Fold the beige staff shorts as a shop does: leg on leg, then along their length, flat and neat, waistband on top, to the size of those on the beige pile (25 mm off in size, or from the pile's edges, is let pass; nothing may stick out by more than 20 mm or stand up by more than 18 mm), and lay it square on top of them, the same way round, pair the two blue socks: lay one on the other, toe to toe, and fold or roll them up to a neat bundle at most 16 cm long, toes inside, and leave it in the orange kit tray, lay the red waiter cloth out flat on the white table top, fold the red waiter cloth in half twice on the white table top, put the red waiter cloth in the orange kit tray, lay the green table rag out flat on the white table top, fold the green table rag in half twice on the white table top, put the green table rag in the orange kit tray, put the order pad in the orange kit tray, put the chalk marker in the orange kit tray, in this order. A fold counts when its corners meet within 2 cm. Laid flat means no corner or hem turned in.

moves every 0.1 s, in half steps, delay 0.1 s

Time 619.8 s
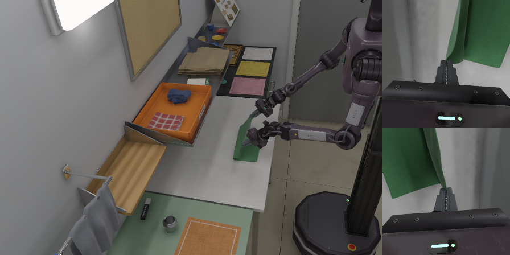C537 R564805674428569511434428520002e681733698 L544806610435569531566572480002e650746539

R467460503499500497500 L466462505499500497500
R466468505 L463468507e470496526
R463478507499500497500 L461478509499500497500
R464486508498500496500 L463486507499500497500
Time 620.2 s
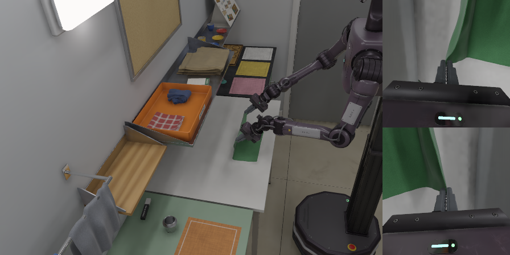C537 R556797675429570511433429520002e677732698 L535798612435570531567571479002e644745543

R468492506499500494500 L467492508499500494500
R478496505 L476496504
R488498504499500497500 L487498502499500497500
R494502501498500496500 L493504500499500497500
